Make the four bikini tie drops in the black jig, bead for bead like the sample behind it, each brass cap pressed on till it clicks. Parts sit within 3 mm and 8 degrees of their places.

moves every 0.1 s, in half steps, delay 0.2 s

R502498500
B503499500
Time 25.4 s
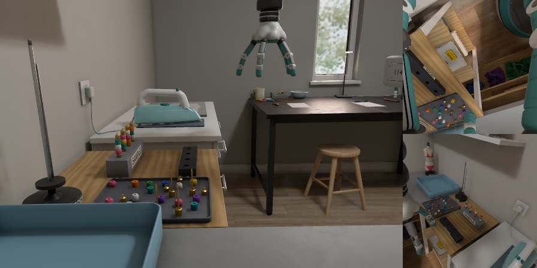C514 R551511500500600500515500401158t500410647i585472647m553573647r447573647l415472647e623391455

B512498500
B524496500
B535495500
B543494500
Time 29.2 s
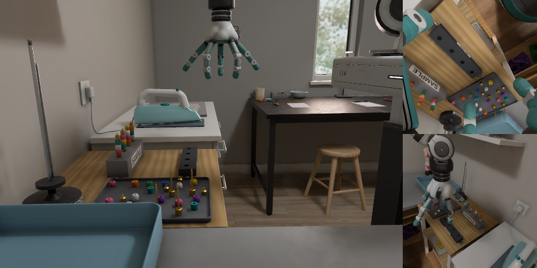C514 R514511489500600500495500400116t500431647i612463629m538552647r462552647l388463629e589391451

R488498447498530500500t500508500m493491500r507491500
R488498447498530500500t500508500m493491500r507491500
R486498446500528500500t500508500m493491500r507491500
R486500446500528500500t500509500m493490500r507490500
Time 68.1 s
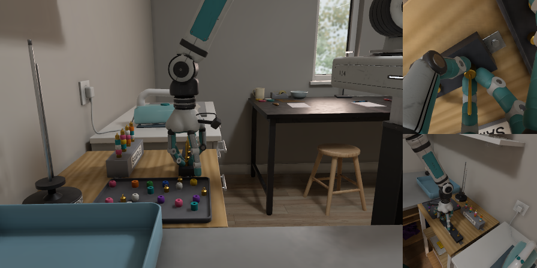C514 R487569452499600500400500494009t500488646i589471645m508510646r493510646l406469644e545422446

Rt500499500m500500499r499500500
Rm500500499
Rt500499499m501501499r500501499
Rm501501500r500501499
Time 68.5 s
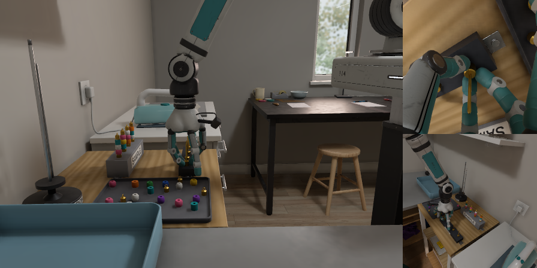C514 R487568452500600500400500494012t500486646i589471645m509511646r492511646l406469644e545422446

Rt500498500i502499499m502502500r499503500l499500499
Rt500498500
Ri505498497r498502500l495499497
Rt500499500i512496493r499501500l489497493
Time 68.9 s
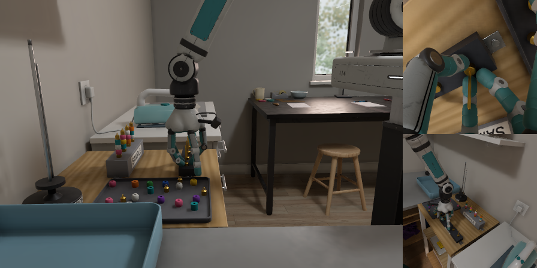C514 R487568452500600500400500494014t500485646i590471644m510512646r491512646l406469643e545422446

R497490493500506500500t500498501i515495491m501502501r499502501l487496491
R489478484500514500500t500498501r499502501l489496491
R477458463500528500500i509497494l491497493
R465440438500542500500t500499500i508498494l494498495
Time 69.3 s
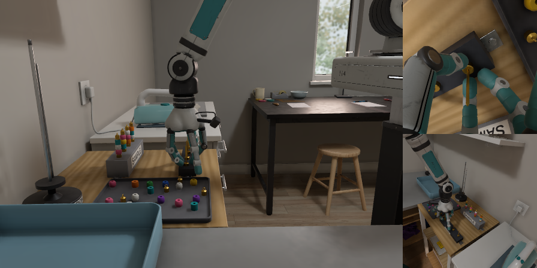C514 R486567451500600500400500498019t500483646i603466637m511514646r490514646l395466636e545421445

R452444419500554500500t500499500l496499497
R445462408500564500500i503499497
R440482401498570500500
R440494401498572500500
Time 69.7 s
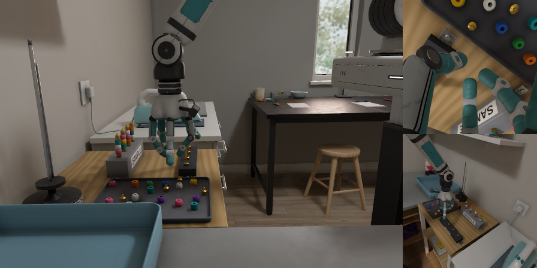C514 R479557440500600500403500525021t500481647i611464631m511515646r489515647l388464630e547418438

R446502408498566500500i502499498
R452508419500558502500i503499497
R464514442500542502500
R479520463498528502500
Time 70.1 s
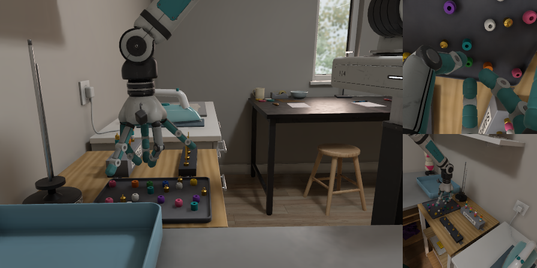C514 R465556416501600500432500574022t500481647i611464631m511515646r489515647l387464629e542426428

R491516484498514502500
hold
hold
hold
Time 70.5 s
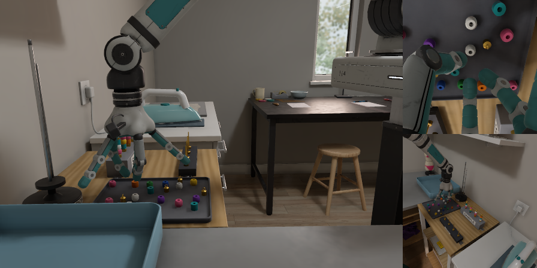C514 R460560409500600500447500585022t500481647i612464630m511515646r489515647l387464629e539433423

R500498502500500500500
R500502502
R502516502
R502532502
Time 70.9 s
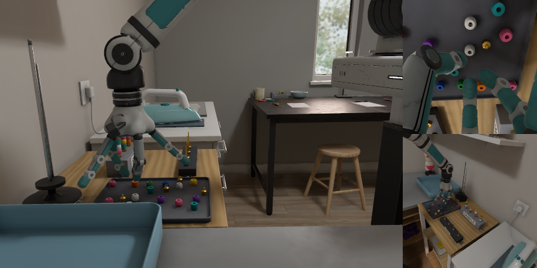C514 R460560409500600500447500585022t500481647i612464630m511515646r489515647l387464629e539433423

R502544502
R502544502
R502536502
R502526502t500503500i501500499m499499500r502498500
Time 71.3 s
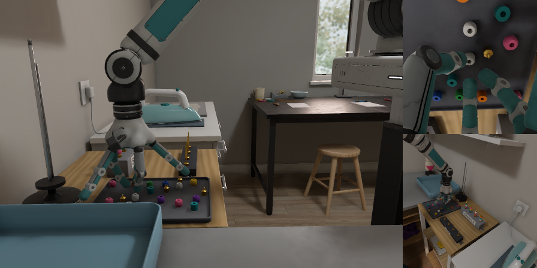C514 R460567409500600500447500585022t500481647i612464630m511515646r489515647l387464629e537437423

R504516503t500505500m497497500r503496500
R502506502t500505500m497496500r503496500
Rt500501499m499499499r501498499
R502500500t500505498i501500499m498497498r503496498l501500501
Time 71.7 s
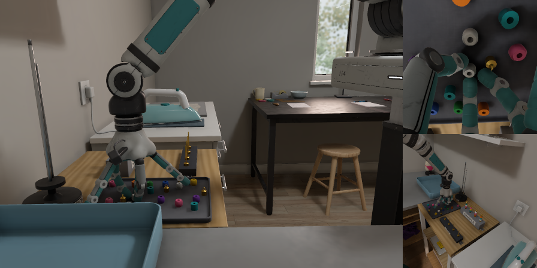C514 R460573409500600500447500585016t500484647i611464631m510513647r491513647l387464629e535441423

Rt500508496i498500502m496495497r504494496l504501503
Rt500509496i495501504m496494497r505493496l507502506
Ri493502505
Rt500507496i494502505l506502505
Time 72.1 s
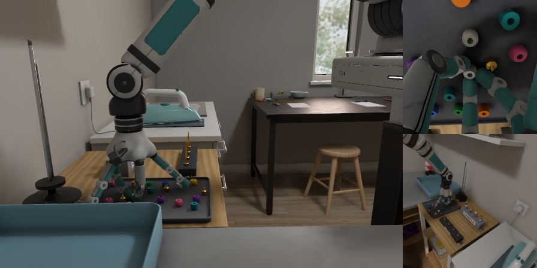C514 R460573409500600500447500585012t500487646i610465632m509512646r492512646l389464631e535442423

R503494505i494502505l506502505
R506484513i494502504m496495496l506502505
R509470526500498500500i497501502l506502504
R515448548500496500500i498501501l502501502
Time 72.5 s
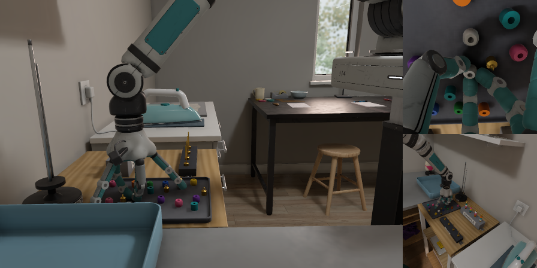C514 R460572409500600500447500585011t500487646i602467639m509511646r492511646l397467638e535441423

R522430567500494500500i497501502m496495497l501500501
R526418585500492500500r503494496l502501501
R530420596500492500500i496501502l501500500
R533438602500490500500
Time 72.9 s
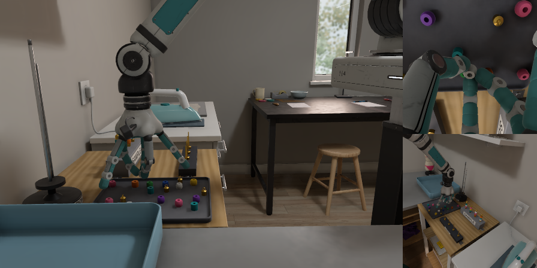C514 R464561420500600500444500583011t500487646i597468641m508511645r492511646l400468640e539431428

R533460602500490498500
R533480602500490498500i498501501r504494497l495498497
R533492602500492500500i497501501
R533496602502492500500
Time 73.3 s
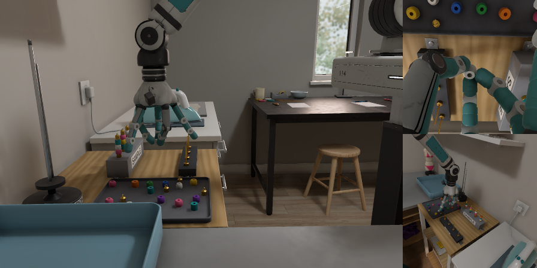C514 R470549439500600500438500579011t500487646i594469643m508511645r492511646l406469644e546419439

R534498600502490498500i497501501
R534498600500490498500
R534500600500490500500
R532498600502490500500
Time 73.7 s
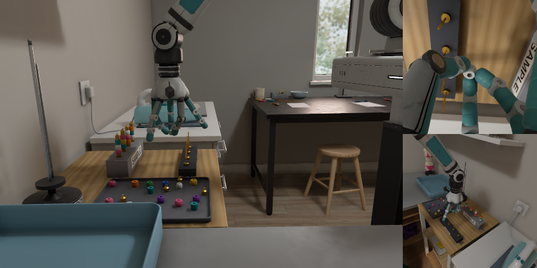C514 R478549464500600500432500574011t500487646i590470644m508511645r492511646l402468641e550416449

R530498596502492500500
R527498583500494500500
R522500563500494500500
R516500542
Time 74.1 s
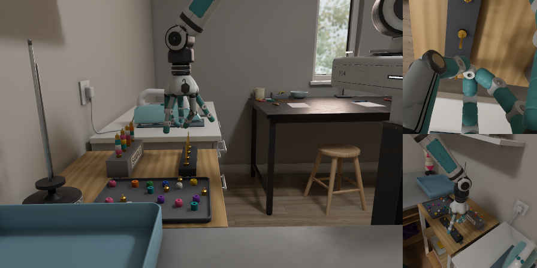C514 R484549485500600500428500569011t500487646i590471645m508511645r492511646l401468641e553415459

R510498524502498500500
R504498511
hold
R502498498
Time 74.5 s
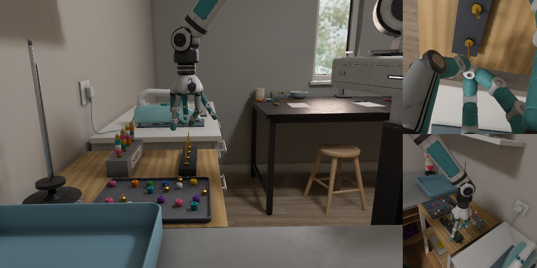C514 R487549494500600500426500567011t500487646i590471645m508511645r492511646l401468641e555416464

hold
hold
R502508498
R502518498
R502520498
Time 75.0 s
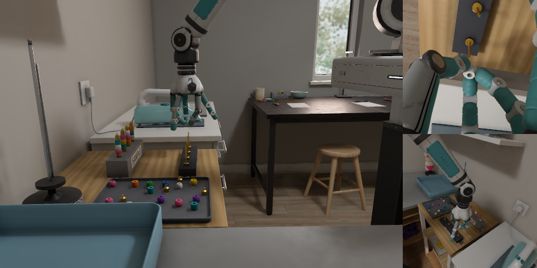C514 R487549494500600500426500567011t500487646i590471645m508511645r492511646l401468641e555416464

R502518498
R502518498
R502518500
R502520500
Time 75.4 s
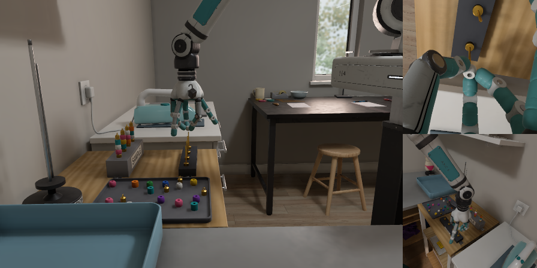C514 R487553494500600500426500567011t500487646i590471645m508511645r492511646l401468641e553418465

R502526500
R502530498
R502530498
R502530500
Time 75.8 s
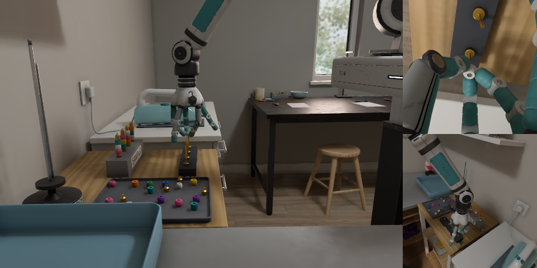C514 R487559494500600500426500567011t500487646i590471645m508511645r492511646l401468641e551421466

R502528500t500505497m496496497r503496497
R502518500t500502499m499499499r501498499
R500508500t500499500m501500500r500501500
Rm501501500
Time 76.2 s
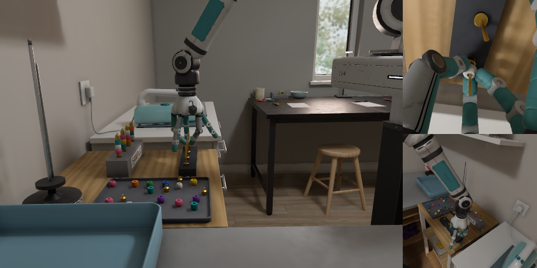C514 R487566494500600500426500567011t500487646i590471645m508511645r492511646l401468641e548425467

R502500498t500499500r499501500
Rm500501500r499501500
Rt500497500m501502500r498502500
Rr498502500
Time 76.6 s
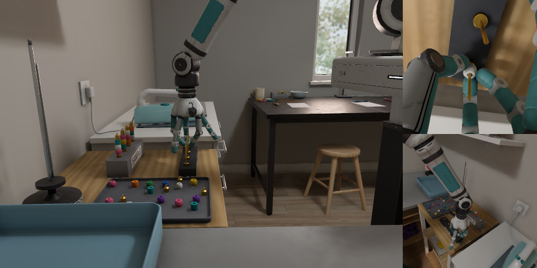C514 R487567494500600500426500567015t500485646i590471645m509512646r491513647l401468641e548426467

R502486500t500497500i507498497m502502500r498502500l496499497
R502470498i514495492l494498496
R501448494500498500500i515495490m501501501r499501500l489497492
R499430485500496500500i513496491
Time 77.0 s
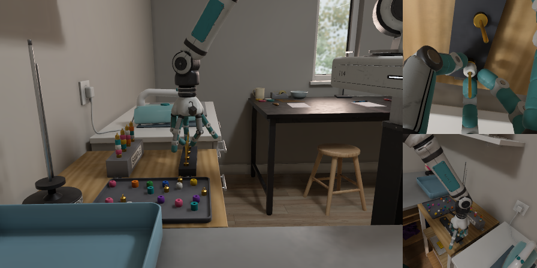C514 R487565494500600500426500567020t500482646i594469643m511514646r489515647l401467640e548425467

R493436464500492500500i510497492l495499496
R485458438500486500500i507498494l496499497
R478480412500478498500l496499497
R474492393500474498500i504499496l496498496
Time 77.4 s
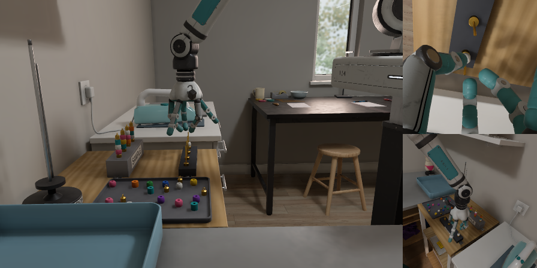C514 R486552488499600500423499563022t500481646i610464632m511515647r489515647l392465634e552418463

R472498383500472500500i504499496l497499497
R472498381498472502500l497499497
R472498381498472500500
R470498380500472500500l497499497
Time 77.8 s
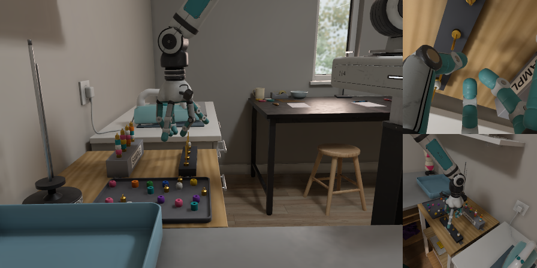C514 R479551465500600501412500547022t500481646i609465633m511515647r489516647l390464632e550416452

R470500380500472500500
R470502382498472502500
R474516391498472502500
R478530404498476500500
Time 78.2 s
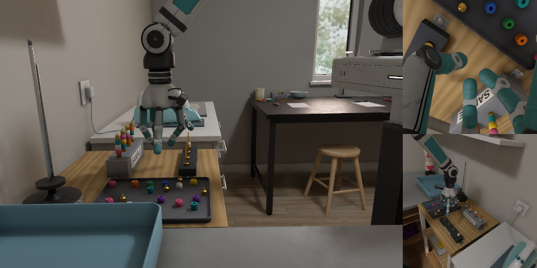C514 R473551438500600501404500527022t500481646i609465633m511515647r489516647l389464631e547418439

R483536430498484500500
R488532457500490502500
R496518481500494502500
R501504494
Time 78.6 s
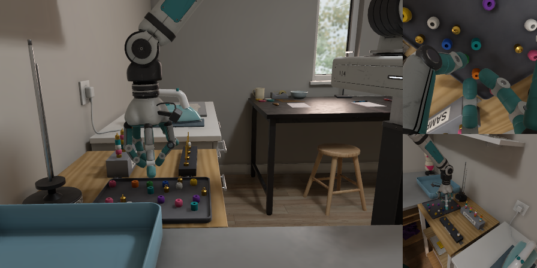C514 R468558419500600500401500512022t500481646i609465633m511515647r489516647l389464631e543425429

hold
hold
hold
hold
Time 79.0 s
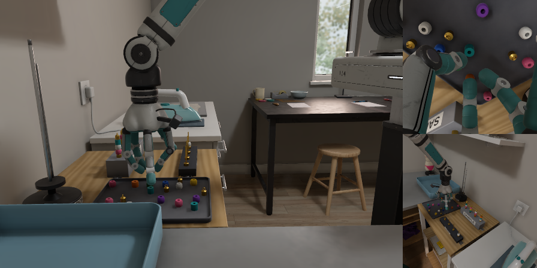C514 R468559418500600500401500510022t500481646i609465633m511515647r489516647l389464631e541427427

hold
R501498504
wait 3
R502514502500502500500
R502530502
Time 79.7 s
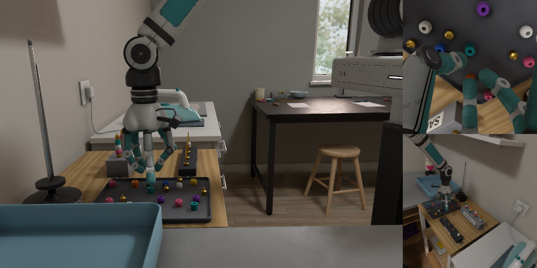C514 R467559418500600500401500510022t500481646i609465633m511515647r489516647l389464631e541427428

R502542502500502500500
R500546500
R502540500
R502528502t500501500m499499500r501499500l498499498
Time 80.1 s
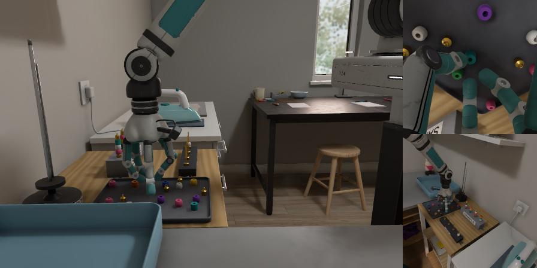C514 R467567418500600500401500512022t500481646i609465633m511515647r489516647l389464631e539430427

R502516502t500504500m497496500r503496500
R502508502
Rt500504500m497496500r503496500
Rt500502499i503499497m498498499r502498499
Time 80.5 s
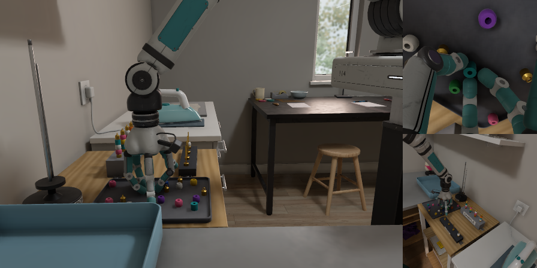C514 R467572418500600500401500512019t500483646i609465633m511514647r490515647l388464630e537435427

Rt500506497i501500499m496495497r503496497l502501502
Rt500508495i497501502m495494495r504494495l506502505
Ri495502504m496494496r504495496l508503507
R502498500i495501504r503495497l508503506
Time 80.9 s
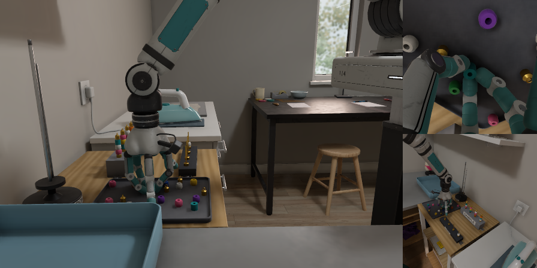C514 R467573418500600500401500512011t500486646i608465633m508511646r492511646l389464631e537435427

Rt500507497i497501502l504501503
Rl502501501
R502492502
R503480505498502500500t500507496i497501502l499500499
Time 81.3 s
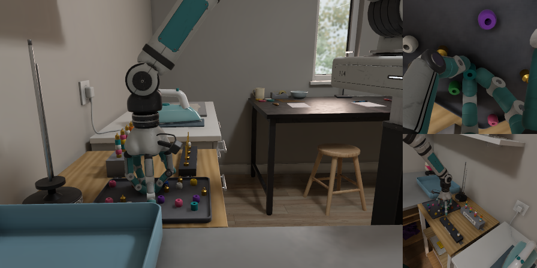C514 R467573418500600500401500512010t500487646i600467640m508511646r492511645l401468640e537435427

R505458517498504500500i495501503
R510434534500506500500
R515418558500510500500
R523414582500516500500i498501501
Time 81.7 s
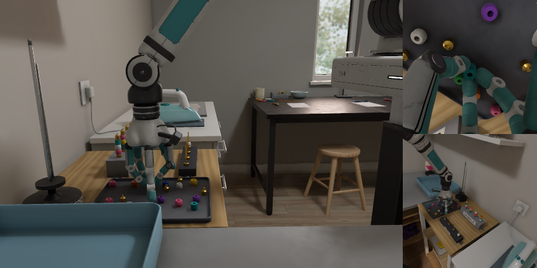C514 R468567420500600500401500514010t500487646i597468642m508511646r492511645l404469643e538432428

R528428599500520500500
R528452607500520500500i498501501
R530474610500520498500i498501501r504496498
R529490612500520498500
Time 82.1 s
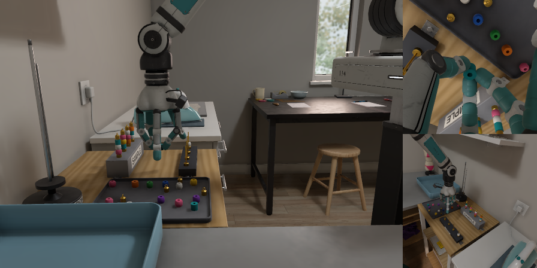C514 R472552435499600500403499524010t500487646i595469643m508511646r492511645l405469643e546419437

R529498612500522500500i497501501
R530498610502522500500
R530498610502520500500
R530498610500520500500i498501501r503495497
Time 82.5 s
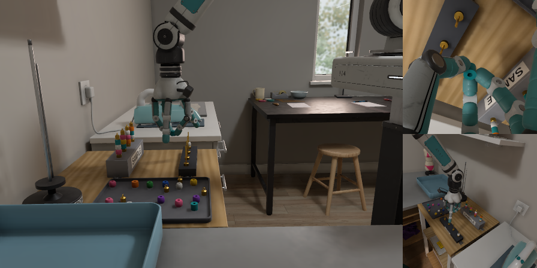C514 R478549460500600499408500539010t500487646i592470644m508511646r492511646l405469643e551415448

R529498601500520500500
R526498588502518498500
R520498567502512498500
R512498543502508500500
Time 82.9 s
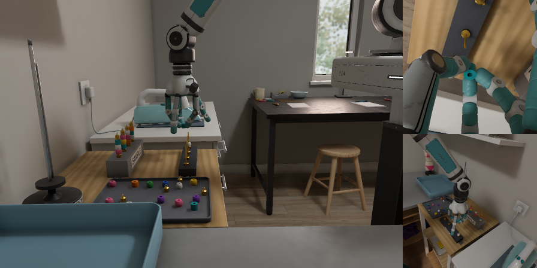C514 R485548485500600499416500554010t500487646i589471645m508511646r492511646l405469643e554415459

R508498522
R504498509500502500500
hold
hold
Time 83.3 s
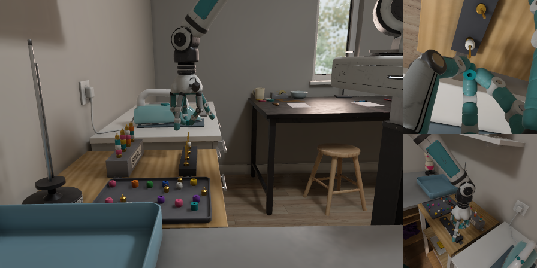C514 R487548494500600500419500558010t500487646i589471645m508511646r492511646l405469643e555415464

hold
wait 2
R501498496
hold
hold
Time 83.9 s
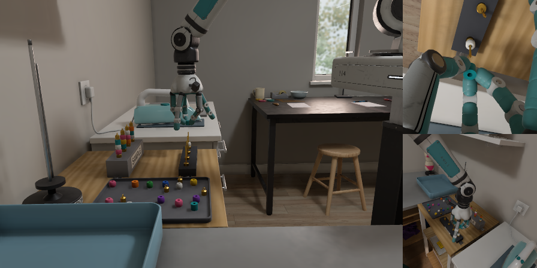C514 R487548494500600500419500559010t500487646i589471645m508511646r492511646l405469643e555416464

hold
R504508499
R504518499
R504522499
R502518500
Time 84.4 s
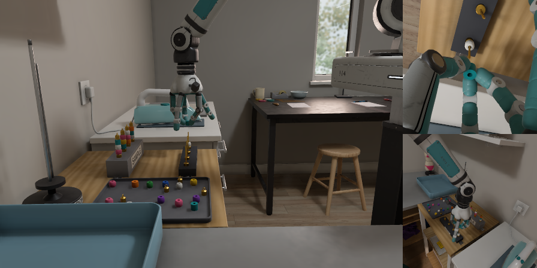C514 R487549494500600500419500559010t500487646i589471645m508511646r492511646l405469643e554416464

R502516500
R502518500
R502522500
R502526500
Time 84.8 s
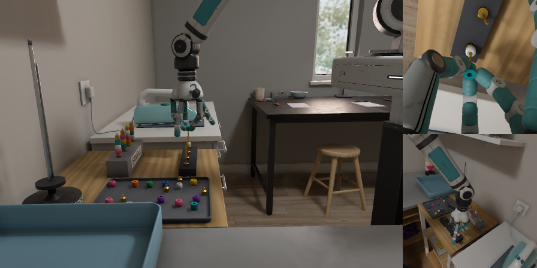C514 R487554493500600500419500559010t500487646i589471645m508511646r492511646l405469643e553418465

R502530498
R502528498t500505497m498495498r503496498l496499498
R502520498t500502499m499498499r501499499l499500499
R500508500t500499500m500501500r500501500l501500500
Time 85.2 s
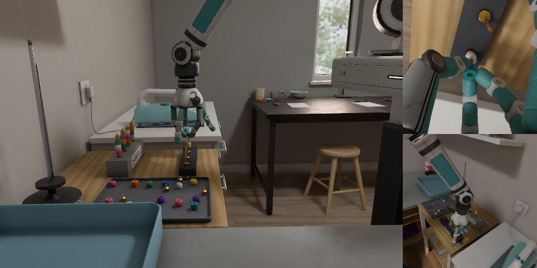C514 R487559494500600500419500559010t500487646i589471645m508511646r492511646l405469643e550422466

Rr499501500
Rt500499500m500501500l503501502
Rm501501500r499501500l501500501
Rt500497500i504499498m502502500r498503500l499500500
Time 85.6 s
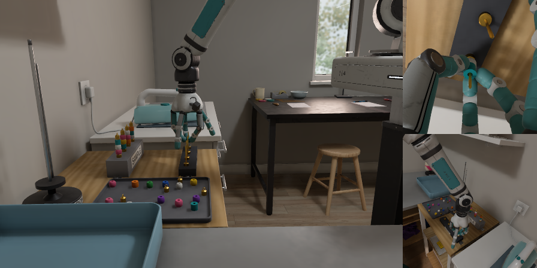C514 R487563494500600500419500559013t500486646i589471645m508512647r492512646l405469643e549424467

Rt500499500m501500500r499501500l497499499
R502488498t500497500i511496494m502503500r498503500l491497494
R502474498i515495491l493498495
R499456485t500497500i514495490l489496492
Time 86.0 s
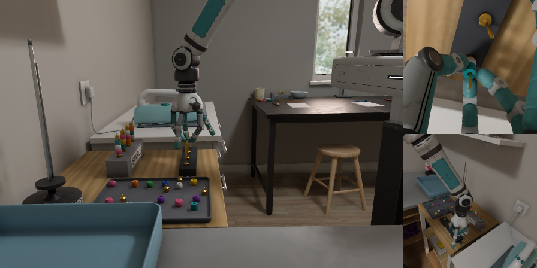C514 R487563493500600500419500559017t500483646i592471644m510513646r490514646l404469643e549424467

R494444466500496500500i510497492l494498495
R487452438500492500500l493497494
R480474415500490500500i504499497l493498494
R475490397500488500500l494498495
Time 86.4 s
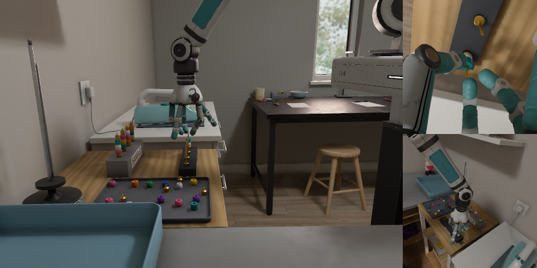C514 R486554490500600500418500558022t500481646i606466636m511516646r489516646l394466636e552418464

R473496389500488500500
R471498384500488500500i504498497
R471498384500486500500i504499496
R473498385498486500500i504498496
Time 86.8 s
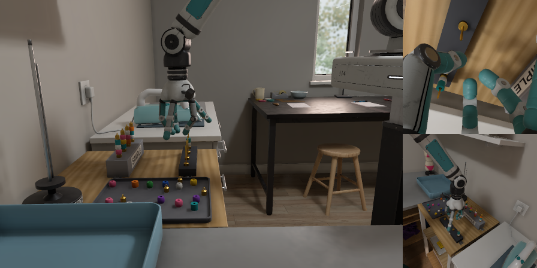C514 R481551469500600500414500551023t500480646i608465634m511516646r489516646l388464630e551416453

R473498385498486500500i503499497
R471498384498486502500
R473498385500486502500
R473498385500488500500
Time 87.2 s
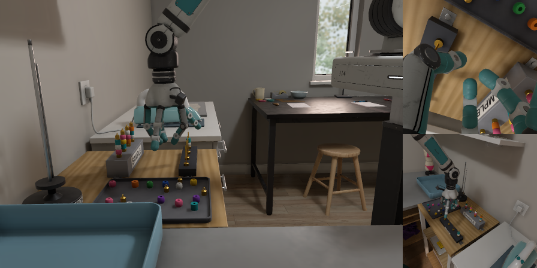C514 R474551443500600500409500541023t500480646i612463630m511516646r489516646l388464630e548417440

R471498386498488500500
R471500386498486502500
R471502386498486502500
R475516395498488500500
